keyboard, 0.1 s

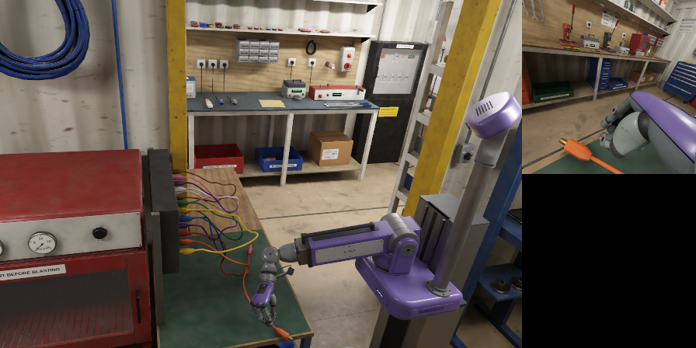R 119 1094 1007, 32 88 -35, -57 -12 -81, 6, tips 15 37 122, 24 58 122, 6 58 123, -9 31 78, -19 32 70. Base. Camera 1157, 3 45 89, 100 -8 0

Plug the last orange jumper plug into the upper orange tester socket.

> f2 w1 z18 thumb 0 -3 0 index 0 3 0 middle 0 3 0
